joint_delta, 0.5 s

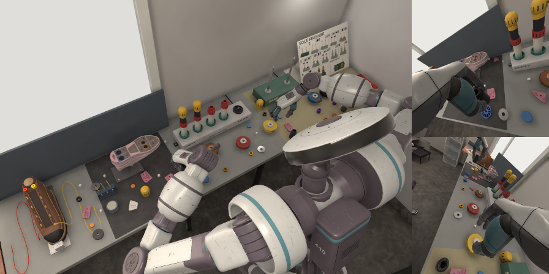R joints 49 76 -44 104 106 -57 -59, 569 -405 158, 1 1 -100, 33 94 1, 49, tips 21 23 153, 34 93 155, 9 93 155. L joints 42 44 -41 138 14 -110 77, 526 201 192, 1 1 -100, -89 -46 -1, 23, tips 22 -36 153, 34 -81 154, 9 -78 154. Torso joints 512. Base. Camera -110 476 1403, 50 -30 -81, -51 -86 1

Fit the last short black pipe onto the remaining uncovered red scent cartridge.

R453522495445582402224501t500500500i500500500m500501500 L611385430421517520398485t502478493i499511497m500511496 B500500500
